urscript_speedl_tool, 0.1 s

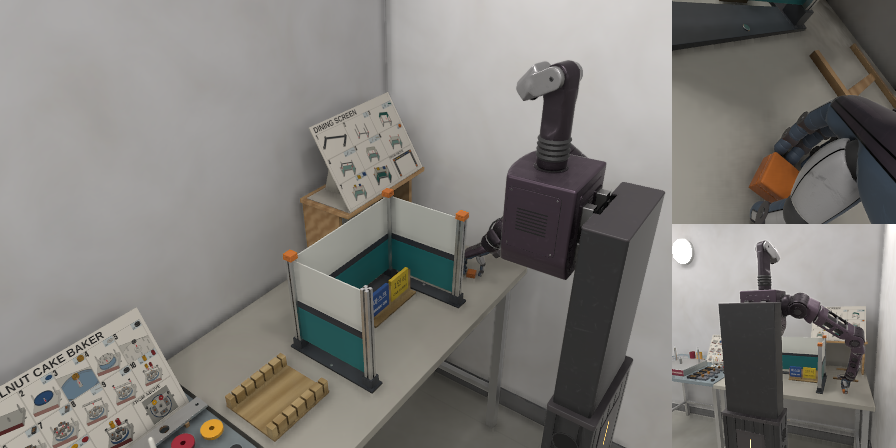R 387 1139 1608, 0 100 0, -91 0 41, 41, tips 12 12 104, 18 66 106, 4 66 106, -11 66 102, -23 69 92. Base. Camera 1157, -3 50 87, 100 7 0

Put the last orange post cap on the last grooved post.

speedl(in_tool([0.000, 0.000, 0.000, 0.00, 0.00, 0.00]), a=5)
rq_move(123)
set_thumb([0.000, 0.000, 0.000])
set_index([0.000, 0.000, 0.000])
set_middle([0.000, 0.000, 0.000])
set_ring([0.000, 0.000, 0.000])
set_little([0.000, 0.000, 0.000])
set_base([0.000, 0.000, 0.00])
